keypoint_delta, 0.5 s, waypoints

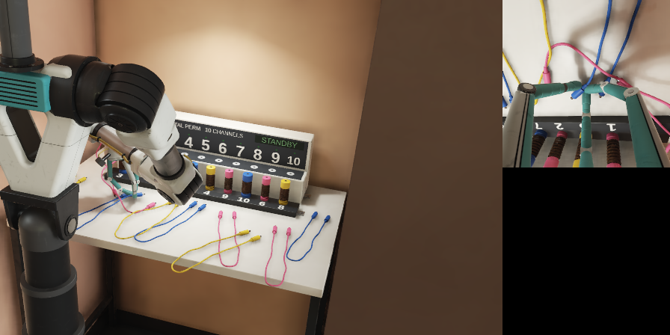R -313 842 1527, 23 97 11, -56 4 83, 3, tips 0 -15 197, 1 2 196, -5 3 198. Base. Camera 864, 3 43 90, 100 -8 0

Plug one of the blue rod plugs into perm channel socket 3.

R500487499507500490493501511t500517495i482488491m524486488 B500500500
